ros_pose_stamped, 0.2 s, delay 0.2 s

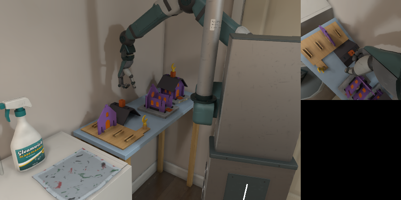R 244 514 170, -16 -59 -79, 20 77 -61, 15, tips 16 39 125, 23 68 94, 5 70 100. Base. Camera -836 202 582, 90 18 -40, 21 -98 2
pose: {position: {x: 0.2444, y: 0.5137, z: 0.1697}, orientation: {x: -0.122, y: -0.939, z: 0.318, w: 0.042}}
gripper: {position: 0.0150}
thumb: {thumb_x: 0.0155, thumb_y: 0.0392, thumb_z: 0.1248}
index: {index_x: 0.0226, index_y: 0.0683, index_z: 0.0939}
middle: {middle_x: 0.0048, middle_y: 0.0702, middle_z: 0.1004}
base: {forward: 0.0000, left: 0.0000, turn_left: 0.000}

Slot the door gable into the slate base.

pose: {position: {x: 0.1493, y: 0.5600, z: 0.1668}, orientation: {x: -0.126, y: -0.940, z: 0.315, w: 0.040}}
thumb: {thumb_x: 0.0153, thumb_y: 0.0387, thumb_z: 0.1247}
index: {index_x: 0.0226, index_y: 0.0683, index_z: 0.0938}
middle: {middle_x: 0.0048, middle_y: 0.0697, middle_z: 0.1003}
